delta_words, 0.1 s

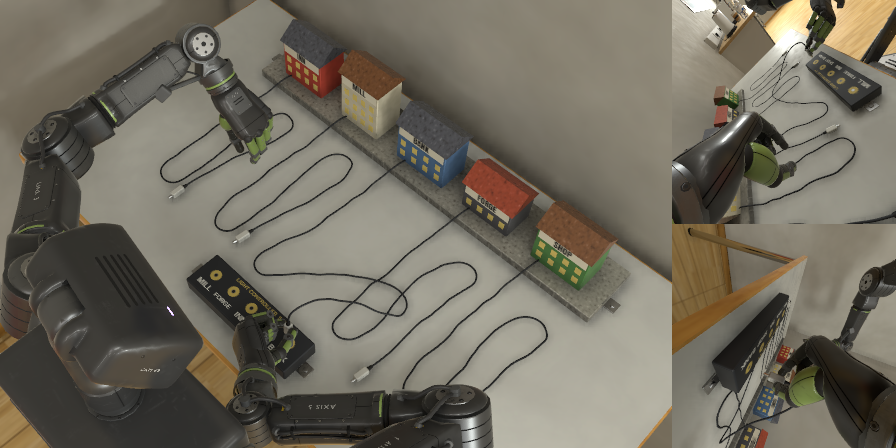R -99 1247 639, 60 43 68, -75 1 66, 2, tips 16 34 124, 16 58 125, 7 44 65, -10 43 57, -22 41 52. L -176 1195 971, 2 100 2, -71 0 70, 10, tips 15 -29 124, 15 -65 126, 6 -43 74, -10 -40 66, -22 -39 60. Base. Camera 1337, -1 83 56, 100 1 0

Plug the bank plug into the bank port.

R down 3 tipaway 0 close 2t501506498i501494498m500500500r500500500l500500500 L open 1t500500500i500499500m500500500r500500500l500500500 B500500500
